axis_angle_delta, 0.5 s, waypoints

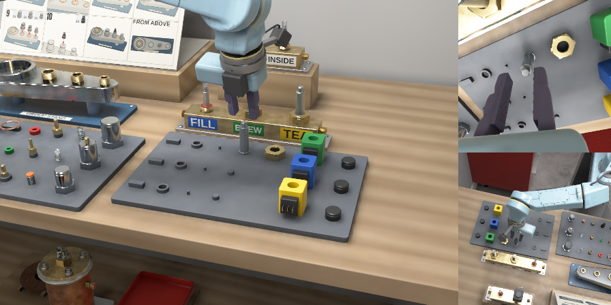R 588 -410 89, 24 -3 -97, -15 -99 0, 26. Camera -237 -680 496, 82 31 -49, 34 -94 -3

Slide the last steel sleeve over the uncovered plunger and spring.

position: 0.0 0.4 -3.6
